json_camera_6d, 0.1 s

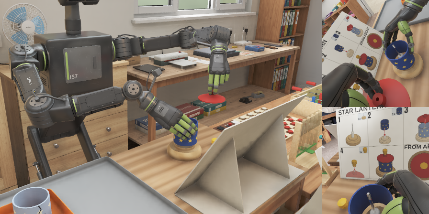R 83 64 1128, 54 51 67, 62 30 -73, 78, tips 14 2 125, 21 95 126, 4 95 125, -12 91 121, -28 92 108. L 197 -63 1225, -2 93 36, 12 -35 93, 16, tips 15 -30 124, 23 -61 125, 6 -60 124, -10 -43 56, -22 -41 51. Base. Camera 1373, 3 -93 -36
{"right": {"position": [0.083, 0.064, 1.128], "rotation": [0.567, -0.810, 0.152, 0.618, 0.296, -0.728], "gripper": 0.078, "thumb": [0.014, 0.002, 0.125], "index": [0.021, 0.095, 0.126], "middle": [0.004, 0.095, 0.125], "ring": [-0.012, 0.091, 0.121], "little": [-0.028, 0.092, 0.108]}, "left": {"position": [0.197, -0.063, 1.225], "rotation": [-0.993, -0.063, 0.102, 0.118, -0.354, 0.928], "gripper": 0.016, "thumb": [0.015, -0.030, 0.124], "index": [0.023, -0.061, 0.125], "middle": [0.006, -0.060, 0.124], "ring": [-0.010, -0.043, 0.056], "little": [-0.022, -0.041, 0.051]}, "base": [0.000, 0.000, 0.000]}

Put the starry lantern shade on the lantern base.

{"right": {"position": [0.083, 0.067, 1.129], "rotation": [0.567, -0.809, 0.152, 0.618, 0.296, -0.728], "gripper": 0.063, "thumb": [0.015, 0.016, 0.125], "index": [0.020, 0.086, 0.127], "middle": [0.004, 0.090, 0.125], "ring": [-0.012, 0.091, 0.121], "little": [-0.028, 0.092, 0.108]}, "left": {"position": [0.197, -0.063, 1.225], "rotation": [-0.993, -0.063, 0.102, 0.118, -0.354, 0.928], "gripper": 0.001, "thumb": [0.017, -0.042, 0.121], "index": [0.022, -0.053, 0.123], "middle": [0.006, -0.056, 0.122], "ring": [-0.010, -0.043, 0.056], "little": [-0.021, -0.041, 0.051]}, "base": [0.000, 0.000, 0.000]}
